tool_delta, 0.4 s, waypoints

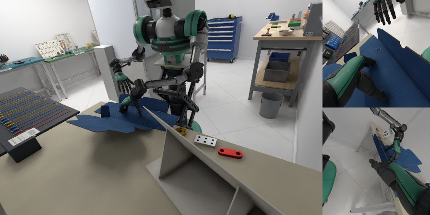R -314 491 1131, 7 99 -13, 46 -15 -87, 17, tips 69 88 87, 30 116 117, 5 124 124, -19 117 118, -43 99 102. L -230 518 842, -3 100 1, 85 3 -52, 96, tips 16 12 123, 21 -106 124, 4 -105 125, -13 -107 122, -28 -104 102. Base. Camera 1333, -6 51 86, 99 11 0

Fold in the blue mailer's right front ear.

R467491488517502487500t500500500i500501500m500500500r500500500l500500500 L502503510498501500491t502496500i500501500m501509502 B500500500
